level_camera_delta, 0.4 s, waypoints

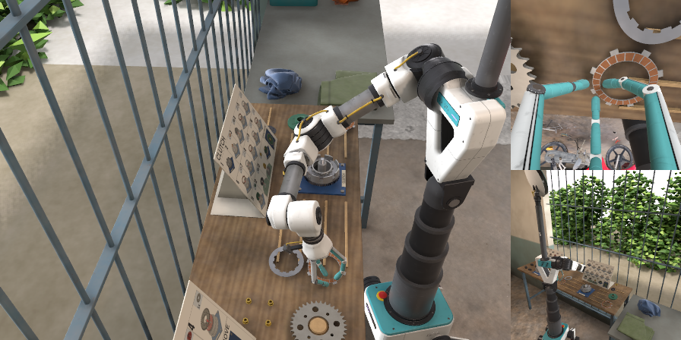R 157 1235 834, 26 97 -1, 50 -13 86, 26, tips 0 -20 199, 17 10 200, -17 9 200. Base. Camera 1257, -4 68 73, 100 5 0

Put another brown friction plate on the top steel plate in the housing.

R499511500t500500500i500499500m500500500
